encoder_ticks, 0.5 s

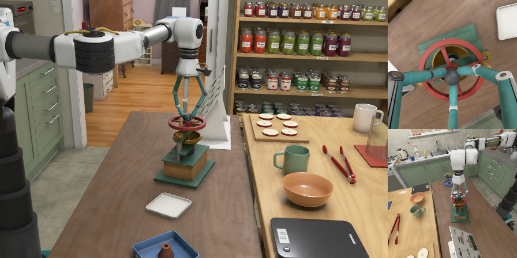R joints 88 21 -84 81 87 -95 -136, 658 -59 222, 0 0 -100, -96 -26 0, 22, tips 0 -17 198, 16 6 198, -14 10 198. Torso joints 472. Base. Camera 564 -1395 700, 8 93 -37, 100 -8 3
3047,2290,1089,2973,3036,972,505,22,0,-17,198,16,6,198,-14,10,198,472,0,0,2048

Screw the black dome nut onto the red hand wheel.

3029,2290,1109,2975,3019,963,1341,7,0,-4,194,-7,1,190,4,-3,191,474,0,0,2048
